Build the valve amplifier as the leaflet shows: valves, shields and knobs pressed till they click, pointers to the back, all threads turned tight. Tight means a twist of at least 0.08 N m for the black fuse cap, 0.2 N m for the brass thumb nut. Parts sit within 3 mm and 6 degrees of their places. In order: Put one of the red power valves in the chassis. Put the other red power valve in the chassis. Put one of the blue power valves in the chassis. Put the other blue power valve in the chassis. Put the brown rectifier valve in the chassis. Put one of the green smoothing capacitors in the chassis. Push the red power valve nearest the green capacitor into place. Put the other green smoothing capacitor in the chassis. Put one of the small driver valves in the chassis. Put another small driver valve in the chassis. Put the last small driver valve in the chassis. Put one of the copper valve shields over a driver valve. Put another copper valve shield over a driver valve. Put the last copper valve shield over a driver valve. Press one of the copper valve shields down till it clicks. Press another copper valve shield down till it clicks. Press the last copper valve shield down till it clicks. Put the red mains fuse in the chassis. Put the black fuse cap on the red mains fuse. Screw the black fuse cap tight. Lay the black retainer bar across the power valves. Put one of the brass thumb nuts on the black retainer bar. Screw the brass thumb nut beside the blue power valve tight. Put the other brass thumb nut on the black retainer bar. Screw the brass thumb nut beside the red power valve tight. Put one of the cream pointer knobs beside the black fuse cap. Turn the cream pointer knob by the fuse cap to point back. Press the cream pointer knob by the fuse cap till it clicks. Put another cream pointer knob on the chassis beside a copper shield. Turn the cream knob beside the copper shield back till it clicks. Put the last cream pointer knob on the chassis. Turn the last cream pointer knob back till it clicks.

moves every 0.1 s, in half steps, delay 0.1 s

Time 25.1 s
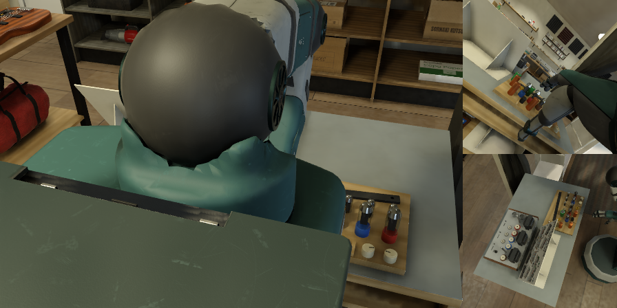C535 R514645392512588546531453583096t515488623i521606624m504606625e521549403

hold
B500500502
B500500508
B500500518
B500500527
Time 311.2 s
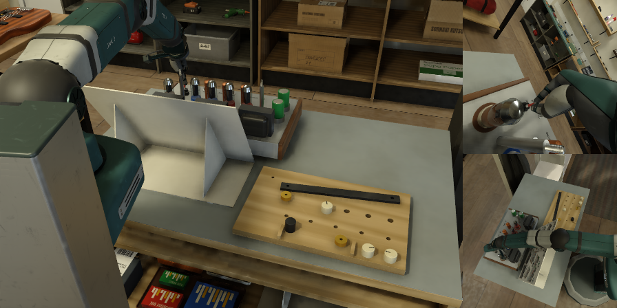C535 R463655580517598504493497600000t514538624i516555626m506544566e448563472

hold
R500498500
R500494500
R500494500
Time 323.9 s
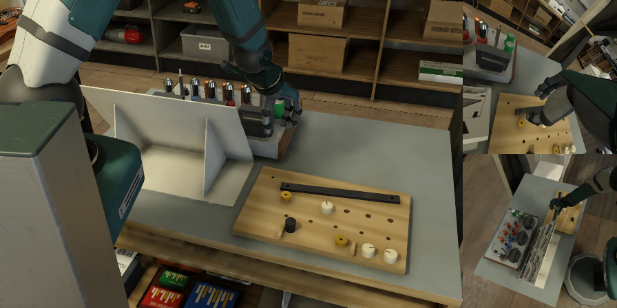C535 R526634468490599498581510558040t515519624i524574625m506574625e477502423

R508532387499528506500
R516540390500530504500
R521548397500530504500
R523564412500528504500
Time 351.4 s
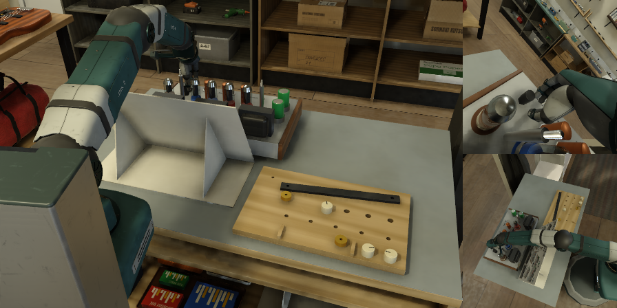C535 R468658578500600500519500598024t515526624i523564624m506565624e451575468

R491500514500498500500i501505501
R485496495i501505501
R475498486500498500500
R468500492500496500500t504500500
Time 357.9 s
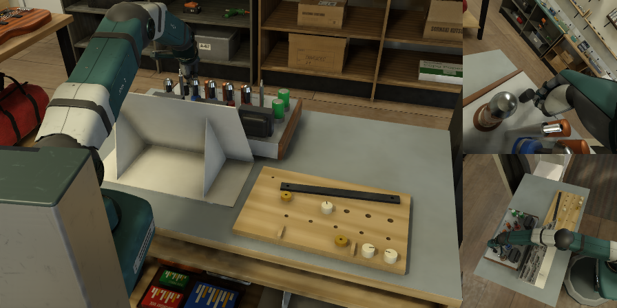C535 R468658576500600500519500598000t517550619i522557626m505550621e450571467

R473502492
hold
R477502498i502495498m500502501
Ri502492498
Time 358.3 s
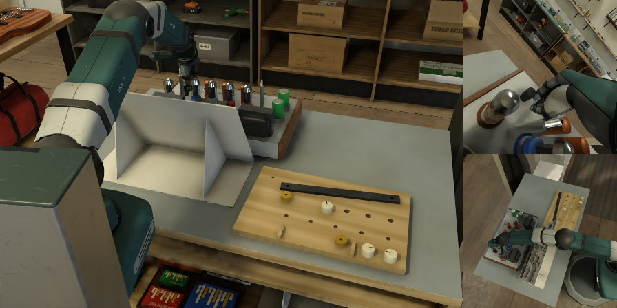C535 R468658575500600500519500598007t515537624i522562627m506556625e450569467

Ri502491498
hold
R473502496i501490497
R472502494i501489496
R470502493
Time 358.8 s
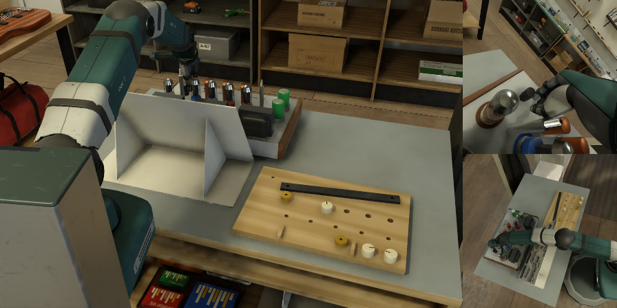C535 R468658575500600501519499598008t515537624i523562627m506557625e450569466

R470502493i501487496
R470502493i500485495
R468502492i500484495
Ri499483494
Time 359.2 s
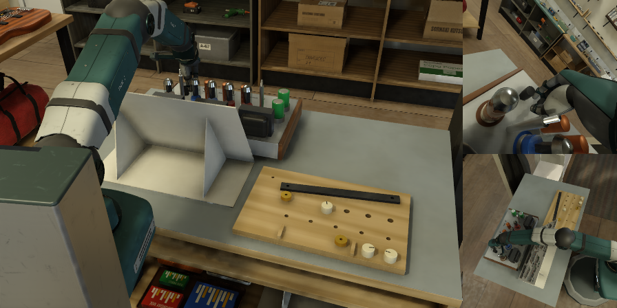C535 R468658574500600501519499598008t515537624i524563627m506557625e450568466

R469502495i498482494
R478502494498496499500i497481493
R490502493498498499500i497481493
R506500501500500500500i499495498
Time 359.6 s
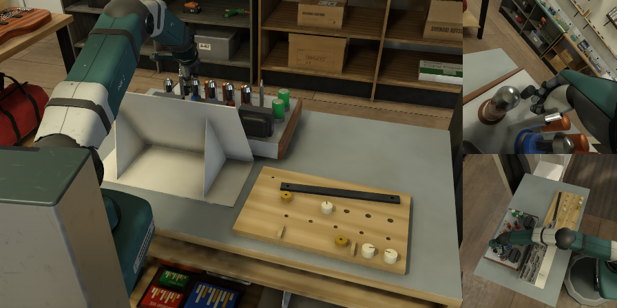C535 R467659573500600500519500598001t515537624i523548622m506557625e450568466

R527500508500504500500i501508503
R523502507i501510504
R510500502i500508503
hold
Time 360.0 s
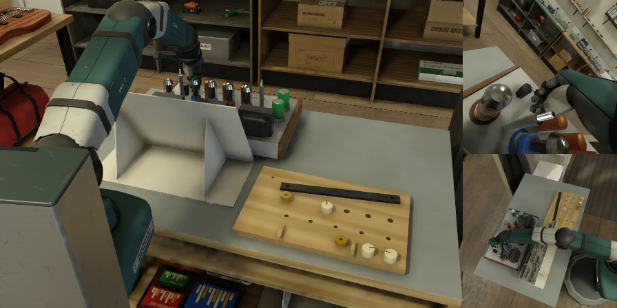C535 R471659574500600500521500598004t515536624i524553624m506557625e452569466

R500500500
R498500499
hold
R497492501
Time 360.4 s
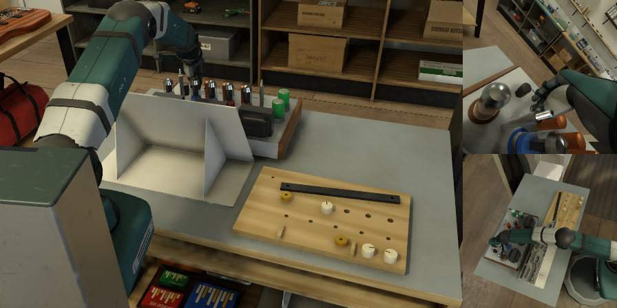C535 R471659574500600500521500598005t515536624i524556625m506557625e452570466

R497482501
R497462501
R498440499
R498426499
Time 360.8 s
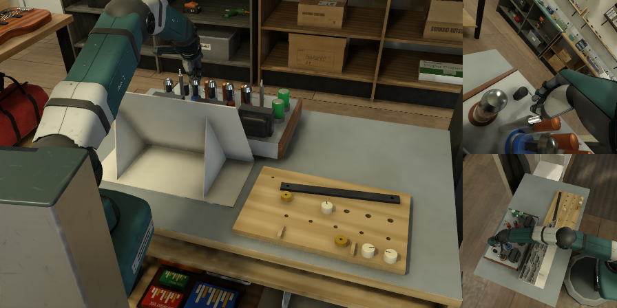C535 R471653574500600500521500598005t515536624i524556625m506557625e452567466

R498420499
R500430500
R500452500
R500474500
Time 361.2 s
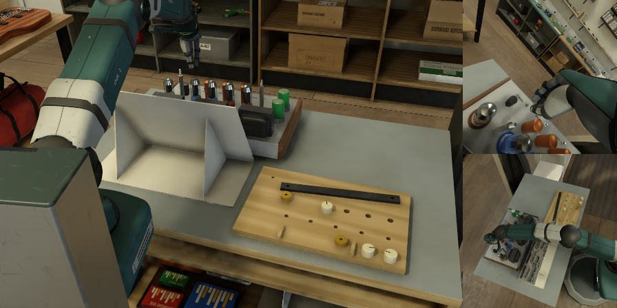C535 R471639574500600501521499598005t515536624i524556625m506557625e451560462

hold
hold
R503502499
hold
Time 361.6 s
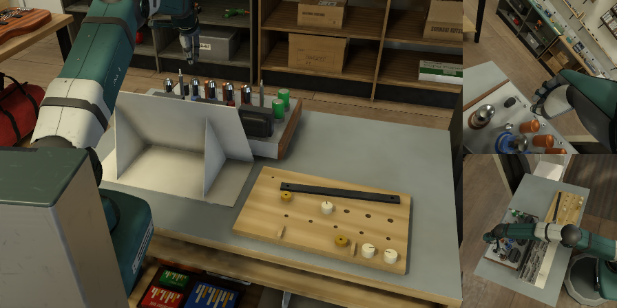C535 R471635574500600500521500598005t515536624i524556625m506557625e451558462

hold
Ri500501500
Rt500495501i501508502m500497498
Rt499481503i499524504m499488485
Rt500464502i497537502m499484466
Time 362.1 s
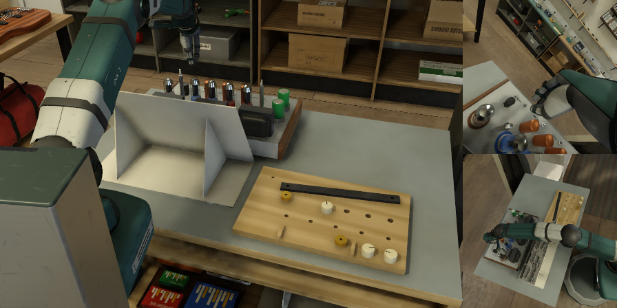C535 R471636574500600500521500598007t515535624i524559626m506556625e451558462

Rt501460498i494538496m500491458
Rt501470496i495525495m500500468
Ri494512496m501502486
Rm501501496
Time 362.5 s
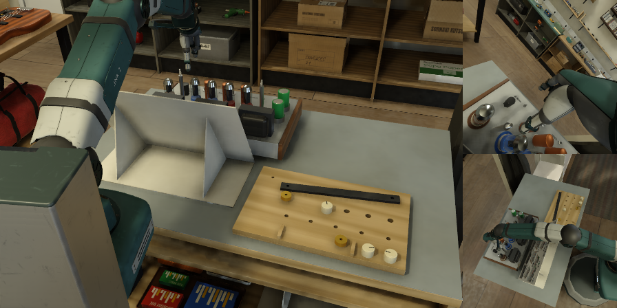C535 R471636574500600500521500598062t515494625i519599626m505542580e451558462

Rm501501498
hold
hold
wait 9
R509492491501498498500t500514501i500490501
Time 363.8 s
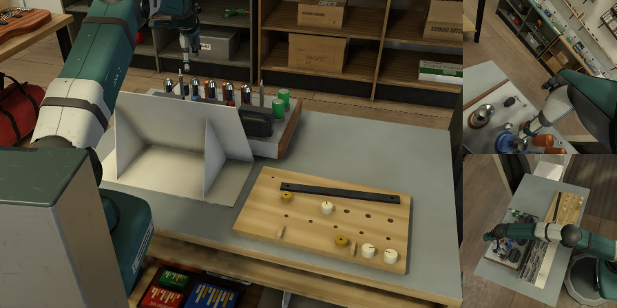C535 R471636574500600500521500598071t515488623i515604624m506544575e451558462

R520484476500498496500t500516501i500487501
R540478452502498492500t500514498i500488499
R556476431503496488500t500510492i500490490
R566476420503496484500t501512484i501488482
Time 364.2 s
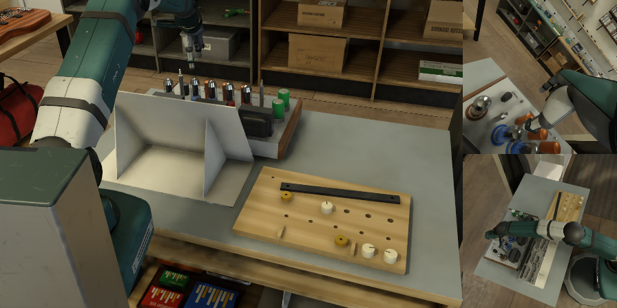C535 R475633569504600501519498598049t515503624i515590625m506544575e452552458

R569476418503496484500t500509486i501490485
R573478415501496483500t500511490i501491492
R575478414501498483500t499503498i499499501m500500499
R575480416499498482500t501511497i502490497m500500497
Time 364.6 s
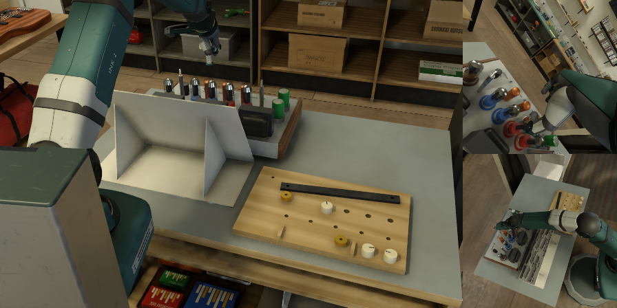C535 R490628552515599504516493598029t516517608i516576608m506544575e455538446

R575480416499498482500t501503498i501496498m500500499
R575480416499500482500t501510496i502488495m500500498
R574482413497500483500t500497500i500499500m500500501
R575482414497502483500t500503499i500495499m500500499
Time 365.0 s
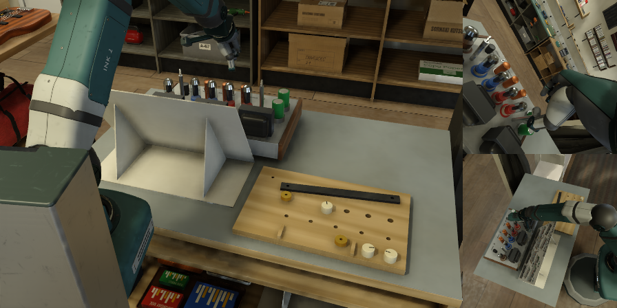C535 R505624534528596505514490599016t517525605i518568606m506544573e457529434

R575482414498502481500t500496502i499506503m500500502
R575484414496502480500
R575486414496504480500t500497501i499505501
R577490415496504480500
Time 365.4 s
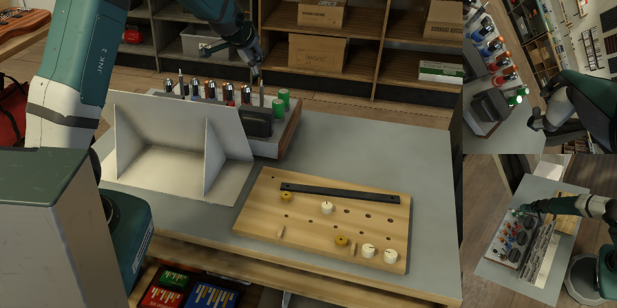C535 R521620516541591503514490599018t517523606i517570608m506544574e459524424

R576494412493504481500i500501500
R576500412493506481500
R576506412493506481500
R575514414491506481500
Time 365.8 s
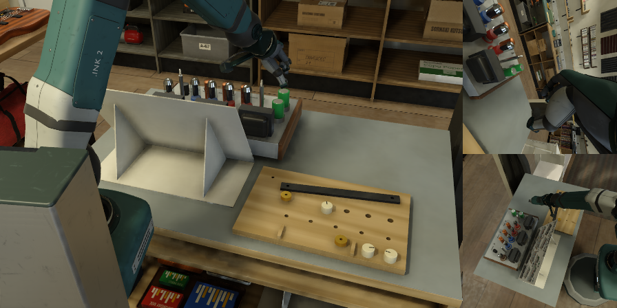C535 R537618498553585499516492598020t517523606i517571608m506544574e461521417

R575524416491506481500
R574538417491506482500
R570548420491506482500
R562564428492506485500
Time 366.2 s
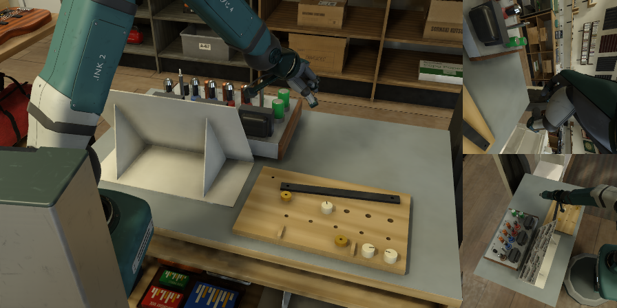C535 R552623480564577492519495598020t517523606i517572608m506544574e466522414

R554578437492506488500
R543592450493504490500
R536600461493504490500
R523606473
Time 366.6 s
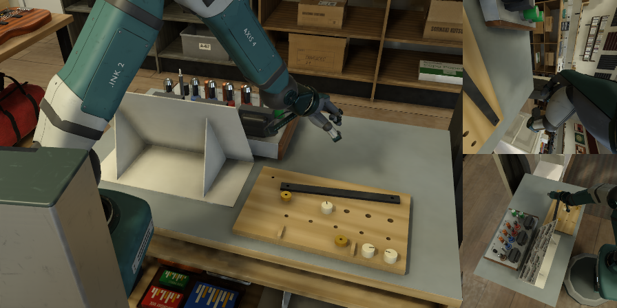C535 R564639467570570485523499597020t517523606i517572608m506544574e479530416

R515604483497502496500
R506584492
R501560498
R498532499
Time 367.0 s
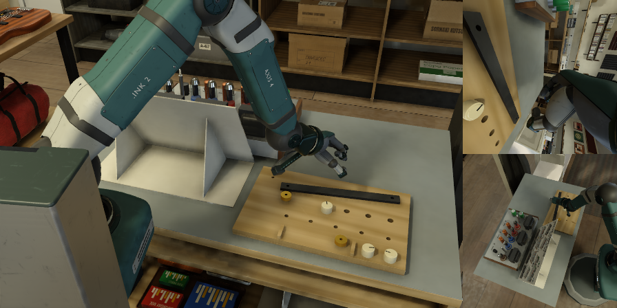C535 R568659463572567482524500597020t517523606i517572608m506544574e491543422

R498512499
hold
R499500502
hold
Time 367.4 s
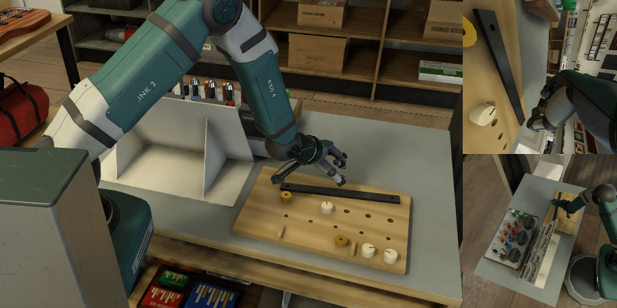C535 R568664463572567482524500597020t517523606i517572608m506544574e493546423

hold
R500500500
hold
R500502500
R500512500
R498526499
R498544499
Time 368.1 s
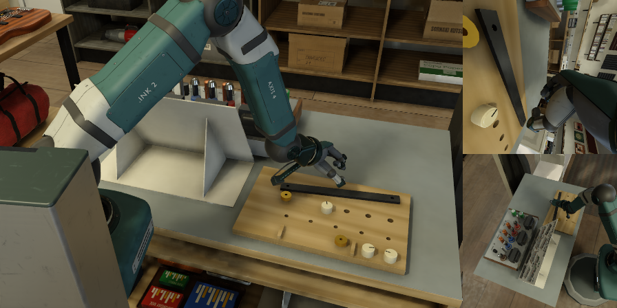C535 R568666463572567482524500597020t517523606i517572608m506544574e494547424

R498556499499498497500
R498554499
R500542500
R500526500
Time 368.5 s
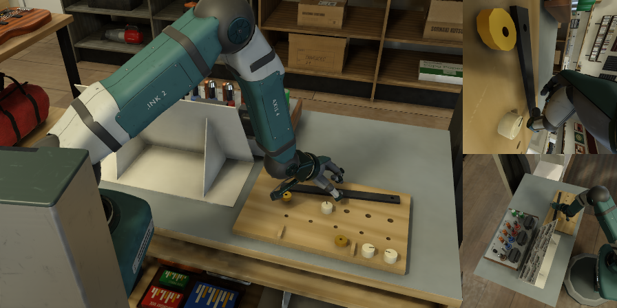C535 R567676463573566482523501597020t517523606i517572608m506544574e498555426

R498518499
hold
hold
hold
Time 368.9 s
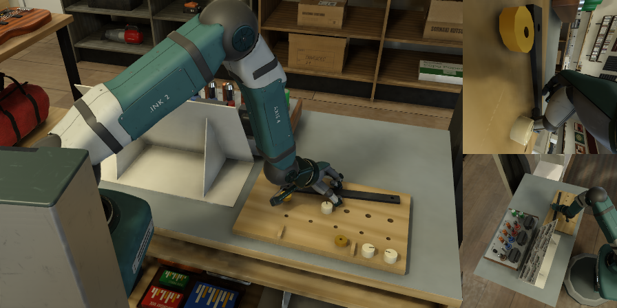C535 R567679462573566482523501597020t517523606i517572608m506544574e500558427

Rt501505500i501495500
hold
Ri500495500
Ri500495500
Rt500501500i500495500
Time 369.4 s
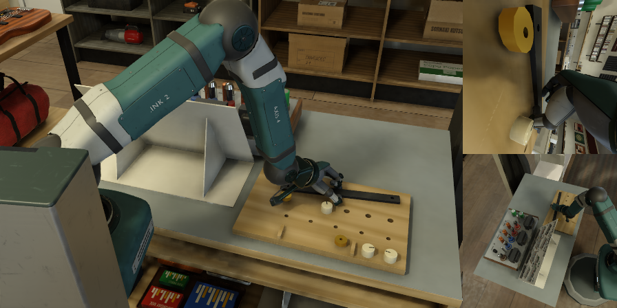C535 R567679462573566482523501597013t517527606i517566608m506544574e500558427

Rt500502500i500501500
Rt500499500i500499500
Rt500501499i501496498m500500499
Rt500504498i501493497m500500497
Rt500506498i501493497
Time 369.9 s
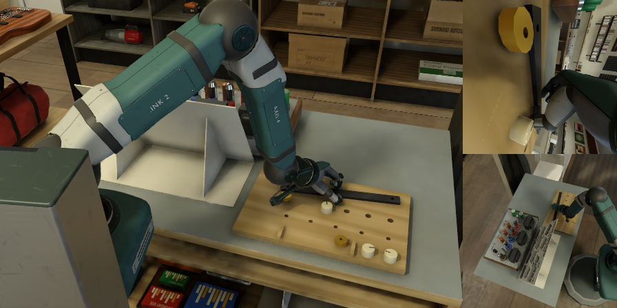C535 R567679463573566482523501597011t517528606i518563608m506544574e500558427

Rt500504499i501495498m500500497
Ri501496499m500500497
Rt500502499m500500497
Rm500500497
Rm500500497
R500500500503502504500m500500497
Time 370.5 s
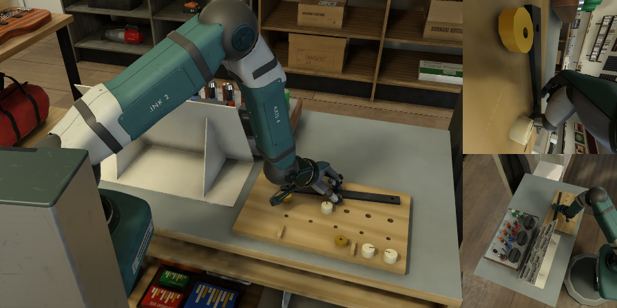C535 R567679462573566482523501597010t517529606i518564608m506544568e500558427

R500500500505506509500
R502498501505510518500
R502498501508514526500
R502498501509518528500
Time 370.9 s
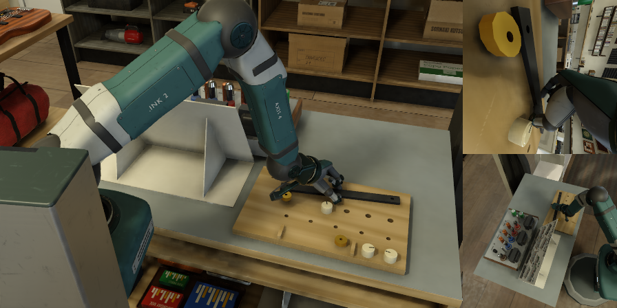C535 R567679463565573481528500596010t517529607i518564608m506544565e499557427

R501498498511522529500
R501500498513524528500
R503500499514526526500
R503500499512526526500t501503498i500495498m500501499
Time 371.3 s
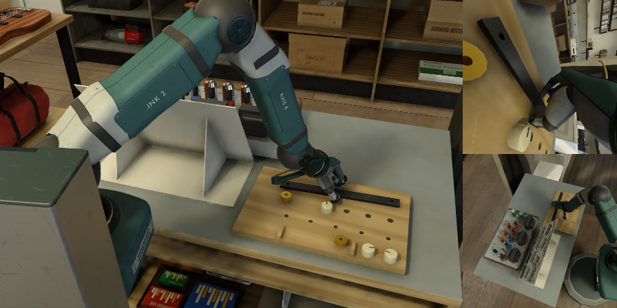C535 R566680462545587479544499590010t517529607i518564608m506544565e498554425

R501500498513528524500i500494498
R502500496516528523500t502504498i501493497m500501498
R502500496517530521500t502505498i502492497
R503502499516530518500t502506497i502491496
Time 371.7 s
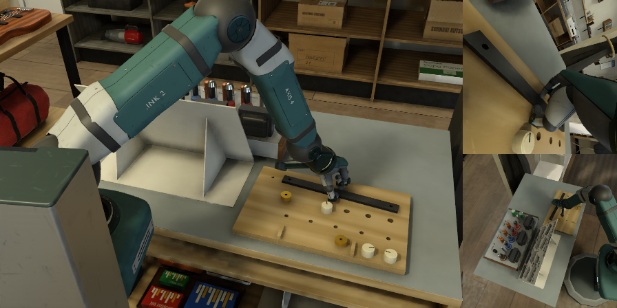C535 R566680462525595482561499579011t517529607i518564608m506545564e498554424

R503502499516530518500
R502502496517532517500
R502502496517532515500
R502502496518532513500
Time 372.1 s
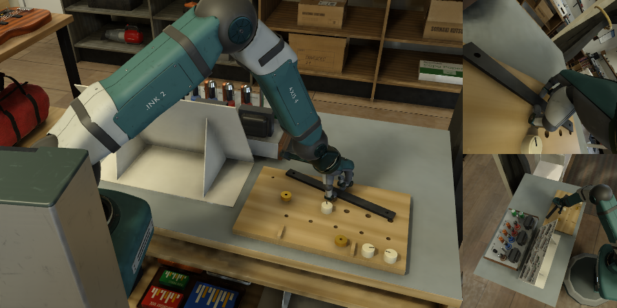C535 R565680463509599490577499563011t517528607i518564608m506545563e499554423

R502502496518532513500
R502502496516530512500
R501502498514524509500
R501502498509516504500t500503498i500496498
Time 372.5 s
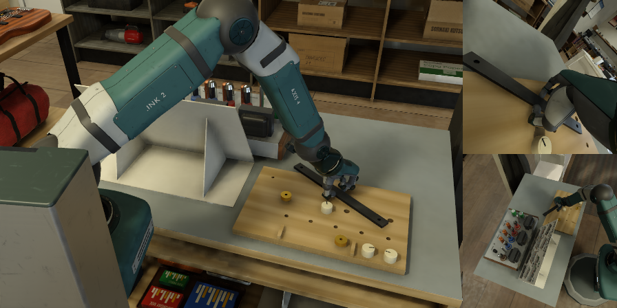C535 R565680463499600502589500545011t518528607i518564608m506545563e499554423

Rt499500500i500500501
Rt499498500i500502500
R500500500500500500500t499495502i500504500
Rt499493501i499507499m500499503
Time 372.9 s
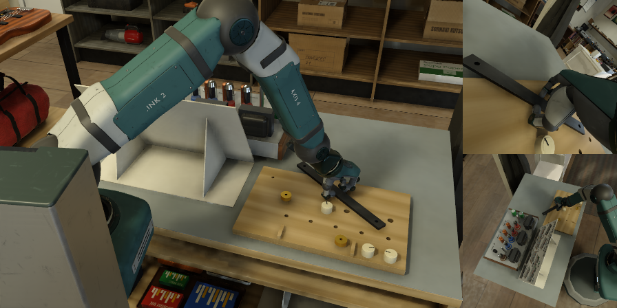C535 R565680463498600505591500541013t517527607i518565608m506545563e500554422

R500500500t500496499m500499507
Ri499503500m500498507
Rt500501499m500500506
Rm500500504
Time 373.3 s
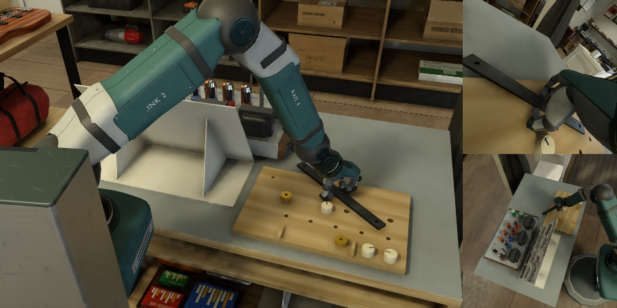C535 R565681463498600505591500541020t517522607i517571608m506543570e500554422

Rm500500503
hold
Rm500500501
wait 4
R498500499
hold
hold
hold
